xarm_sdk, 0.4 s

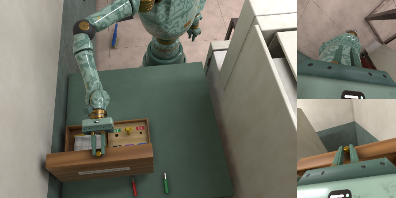R 383 -849 1139, 73 -68 -11, -68 -73 -2, 19. L 39 256 566, -1 0 -100, 99 -16 -1, 24. Base. Camera 750 -957 2086, -35 36 -87, 74 67 -2
right.set_servo_cartesian([383.4, -849.2, 1139.2, -172.2, -83.4, -50.7])
right.set_gripper_position(150)
left.set_servo_cartesian([38.6, 255.6, 566.3, -179.7, -0.2, 80.9])
left.set_gripper_position(185)
base.move(0.0, 0.0, 0.0)

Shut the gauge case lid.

right.set_servo_cartesian([317.2, -789.9, 1129.2, -175.2, -80.1, -47.4])
right.set_gripper_position(3)
left.set_servo_cartesian([38.6, 255.7, 566.1, -179.8, -0.2, 80.9])
base.move(0.0, 0.1, 0.0)
